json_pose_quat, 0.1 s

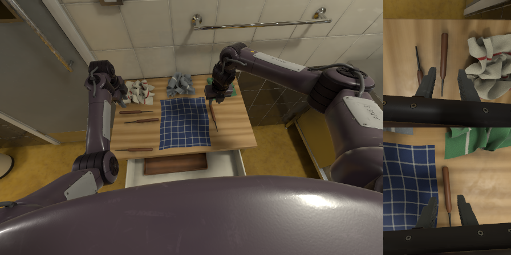R 581 -170 228, 18 0 -98, 5 -100 1, 34. L 629 266 226, 9 0 -100, 99 -9 9, 36. Base. Camera 122 -7 844, 47 -5 -88, -11 -99 0
{"right": {"position": [0.581, -0.170, 0.228], "rotation": [0.002, 0.996, 0.026, 0.088], "gripper": 0.034}, "left": {"position": [0.629, 0.266, 0.226], "rotation": [0.030, 0.739, 0.673, 0.031], "gripper": 0.036}, "base": [0.000, 0.000, 0.000]}

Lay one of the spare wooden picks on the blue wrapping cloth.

{"right": {"position": [0.580, -0.170, 0.208]}, "left": {"position": [0.629, 0.266, 0.206]}}
